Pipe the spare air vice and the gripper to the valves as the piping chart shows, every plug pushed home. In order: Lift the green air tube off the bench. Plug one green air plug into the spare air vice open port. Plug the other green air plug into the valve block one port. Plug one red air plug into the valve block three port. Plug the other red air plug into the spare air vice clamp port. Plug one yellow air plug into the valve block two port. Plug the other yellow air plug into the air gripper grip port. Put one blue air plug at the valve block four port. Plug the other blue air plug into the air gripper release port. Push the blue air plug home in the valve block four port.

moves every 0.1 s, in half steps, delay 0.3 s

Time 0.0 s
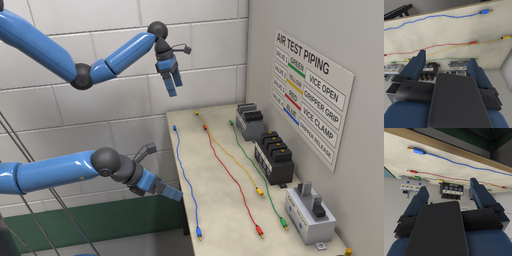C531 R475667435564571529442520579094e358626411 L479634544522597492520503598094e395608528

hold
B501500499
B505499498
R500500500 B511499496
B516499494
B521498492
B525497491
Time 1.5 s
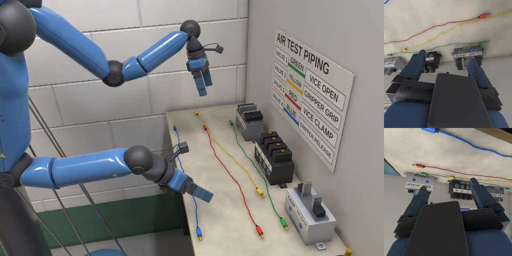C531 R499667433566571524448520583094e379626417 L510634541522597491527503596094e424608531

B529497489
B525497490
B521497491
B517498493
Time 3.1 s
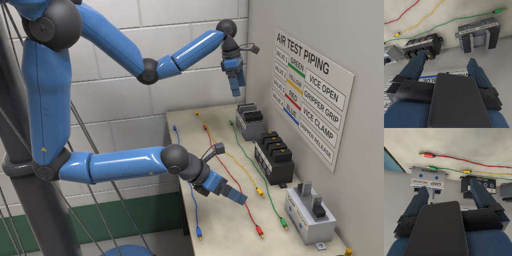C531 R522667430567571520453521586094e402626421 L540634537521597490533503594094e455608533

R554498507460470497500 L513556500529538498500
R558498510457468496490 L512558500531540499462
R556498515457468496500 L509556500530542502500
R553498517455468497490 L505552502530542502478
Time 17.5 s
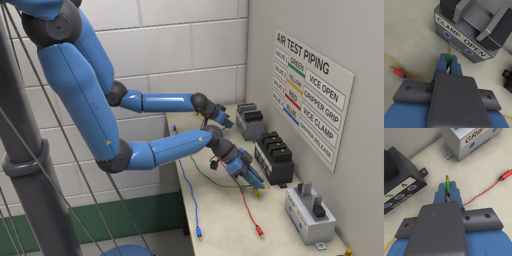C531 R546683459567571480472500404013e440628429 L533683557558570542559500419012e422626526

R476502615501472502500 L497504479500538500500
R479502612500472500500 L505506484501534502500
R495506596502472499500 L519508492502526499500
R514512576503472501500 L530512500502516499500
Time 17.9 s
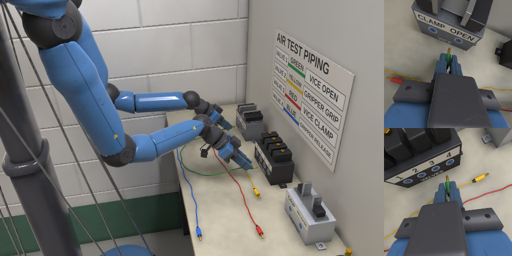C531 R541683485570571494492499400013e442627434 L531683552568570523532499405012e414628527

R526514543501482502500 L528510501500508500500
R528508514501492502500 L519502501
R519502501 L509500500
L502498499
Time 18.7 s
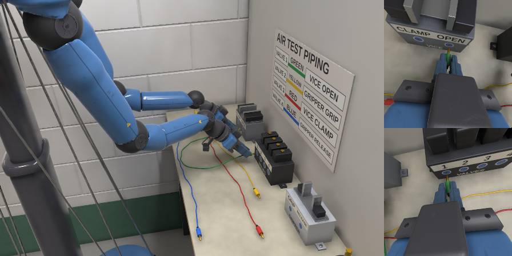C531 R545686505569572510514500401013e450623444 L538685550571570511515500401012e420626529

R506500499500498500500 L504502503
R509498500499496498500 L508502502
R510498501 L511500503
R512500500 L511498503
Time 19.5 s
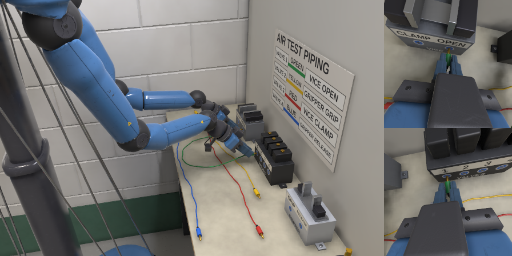C531 R547686505569571511516500401013e451622445 L540686551571570511515500401012e422626529

R525500504 L528500505500500500500
R530500504 L527500503
R530498504 L528500505
R525500504 L528500505
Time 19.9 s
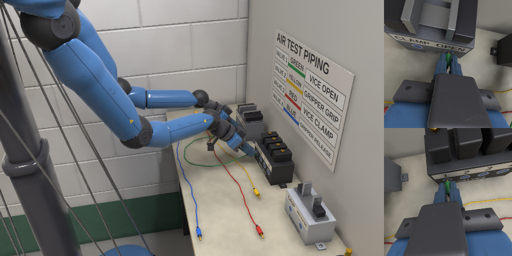C531 R549685506569572511516499401013e454621447 L543686551570570511515500401012e426624530

R518500504 L515500503
R510500501 L506498503
R503500501 L500500500
R497500499 L495500498
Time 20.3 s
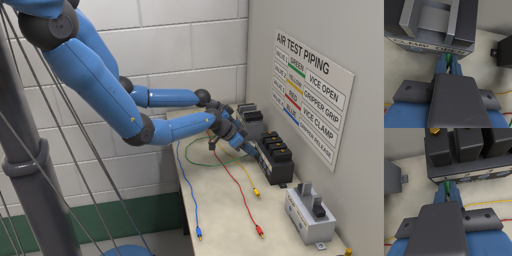C531 R551685506568572511516499401013e455620448 L544686552569571510515500401012e428623530

R496500497 L495500498
hold
hold
R497500499500500500517 L495500498500500500518
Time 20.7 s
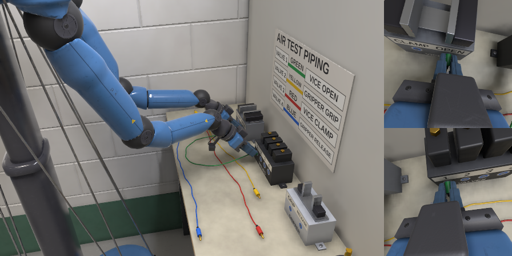C531 R550685506569571511516500401013e454621447 L544686552571570511515500401012e426624530

hold
hold
hold
hold
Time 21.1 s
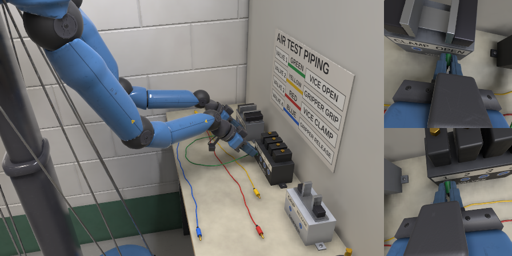C531 R550686506570571511516500401013e454621446 L544686552571570511515500401012e426624530

hold
R498490496 L496492502500498500500
R493478492500504500500 L488476502500494500500
R485472469501516502500 L476470506501482502500
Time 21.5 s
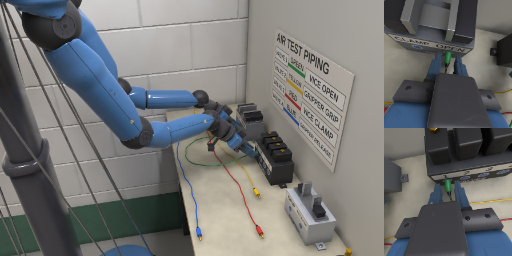C531 R550686506570571511516500401030e453621446 L543686551571570511515500401030e425625530

R481470435501532502500 L465470515501464502500
R482476409500544500500 L457478521500452500500
R487488398500550500500 L457488526500446500500
R492498393500554500500 L463498527500442500500
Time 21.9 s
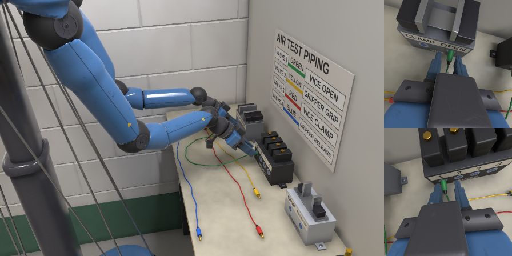C531 R548682503570571508511500401030e451623444 L540682552569570516522500402030e422626529

R493506392498556501500 L464504526498442501500
R493508392498558501500 L464508526498442501500
R492508393500556500500 L462508526501442502500
R489508392500556500500 L461506524501442502500
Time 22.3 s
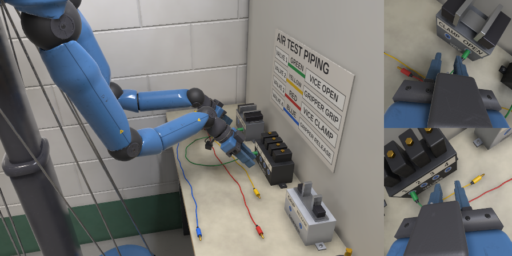C531 R545679478566572479470501405030e446625438 L529679558555570544563500422030e418627526

R486506391498556501500 L458506523498442501500
R488506395498556501500 L459506520498442501500
R489506397500556500500 L459506520498442501500
R489506401500554500500 L460506519498444501500
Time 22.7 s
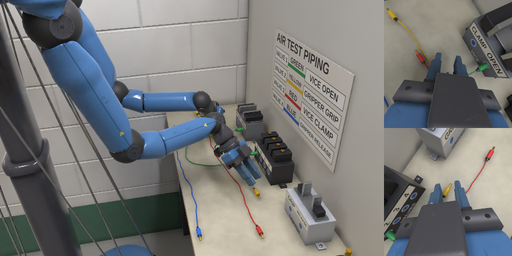C531 R543680454551572454433501426030e448625436 L521680564530571563590500457030e423625525

R488506406500550500500 L461506517498446501500
R487506423500542500500 L466504514500454500500
R491502446500530500500 L477502508500468500500
R494500469498518501500 L487502505498482501500
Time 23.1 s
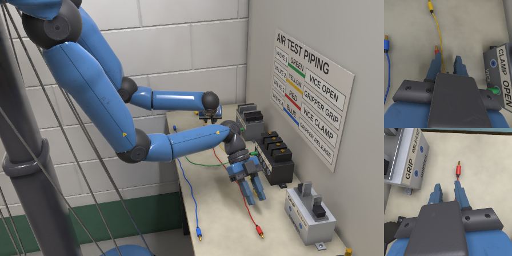C531 R540682432528573437409501460030e452624434 L512682568501572570600500499030e432622525

R499500489498508501500 L493500504
L498500501500498500500
R498498501
hold
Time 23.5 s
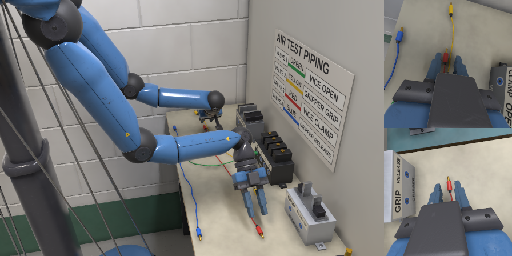C531 R539683421515572433402500479030e457623432 L507683570486572568598500520030e438619526

hold
R502502499 L490500515
R501506497 L481504531
R500508496 L473512547
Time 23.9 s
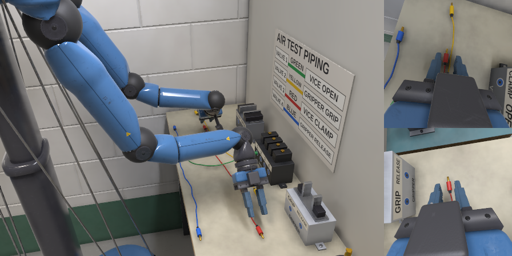C531 R539683421514572432402500479030e457623432 L507683570486572568598500521030e439619526

R500510496 L468520554
R502514495 L471532550
R502516495 L478538539
R502520495 L486534521
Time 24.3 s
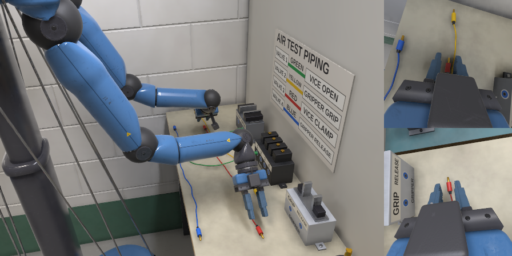C531 R539684420515572432402500479030e458623432 L503685578486572568598500521030e435621528

R502520495 L497526506
R502520495 L513514502
R502516495 L525504500
R501514497 L528498485
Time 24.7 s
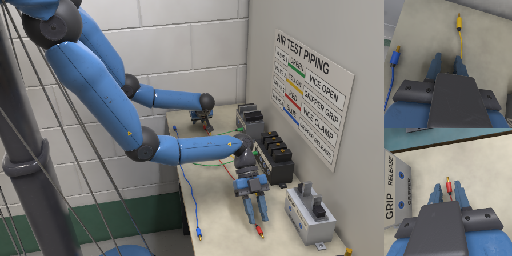C531 R539688419514572432402500479030e459622432 L498692585485572568598500521030e433621531

R500512500 L524498469
R499508498 L516500459
R499506498 L512500455
R499506498 L506500460
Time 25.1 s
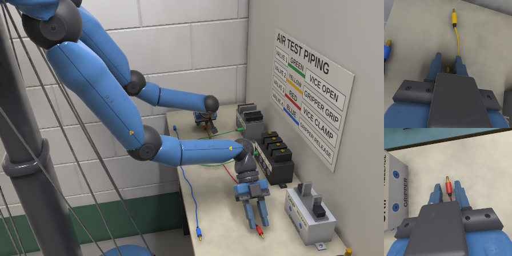C531 R540692418515572432402500479030e460622433 L503693583486572568598500521030e439618532

R500506500 L506500469
L504502482
hold
hold
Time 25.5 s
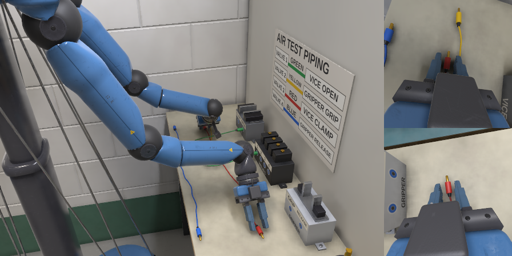C531 R540694418515572432402500479030e461621433 L506693574486572568598500521030e442617528

R500498500500500500470 L498500501501500502470
R500500500
hold
hold
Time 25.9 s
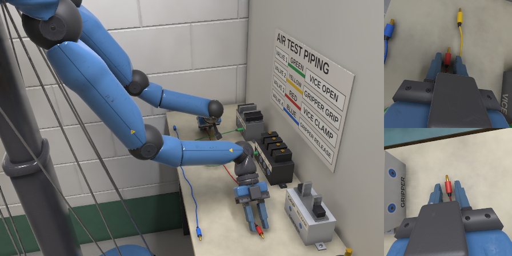C531 R540694418515572432402500479030e461621433 L506694573486572568598500521030e443617527

hold
hold
hold
L500500500
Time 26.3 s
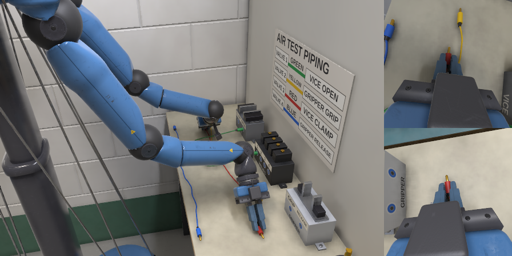C531 R540694418515572432402500479012e461621433 L506694573485571568598500521012e443617527

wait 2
R499484507500494500500 L505480502499508498500
R501466518500484500500 L512462500499518498500
R501460538500470500500 L519452501500532500500
R503460560500458500500 L528450501500546500500
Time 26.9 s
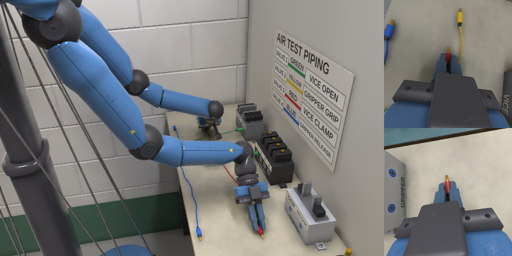C531 R540694418515572433402500478012e461621433 L507693573486571568598500520012e443616527

R505468575500450500500 L531466499502554499500
R506480586500446500500 L533488498502558499500
R504490591500444500500 L533498498502560499500
R504496591502444499500 L531500494500560500500
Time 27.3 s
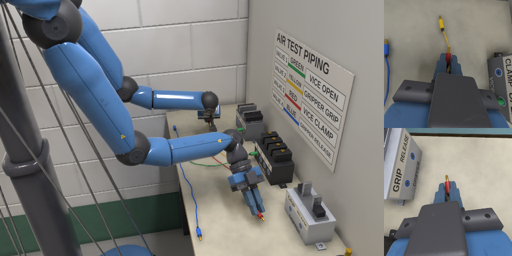C531 R540685429532573439411500454012e452625432 L512683573506572569600500492012e432622527

R502498590502444499500 L527502492500560500500
R501500593500444500500 L526500490501560497500
R499500594500444500500 L523500488499560498500
R497500595502446499500 L523500488500560500500
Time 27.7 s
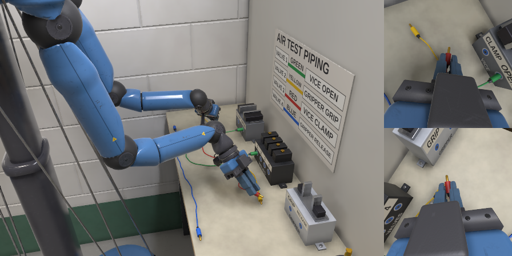C531 R541683449554573458439500421012e443627431 L519683572536572560586500448012e421626527

R499502594502446499500 L523502488500560500500
R502504590502444499500 L523504488500558500500
R515508574500450500500 L533508489500554500500
R528512551500458500500 L540512494500548500500
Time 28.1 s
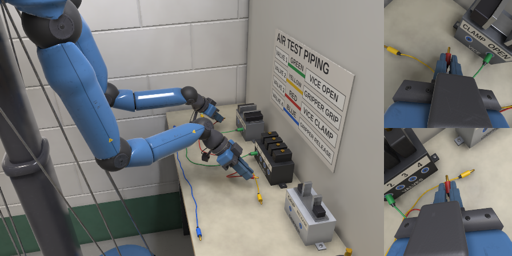C531 R541683468566572480472500404012e439628431 L524683570557572541558500419012e413628528

R531512528503474501500 L538510499500532500500
R528508510503488501500 L532506501500514500500
R517502502 L518502499500506500500
hold
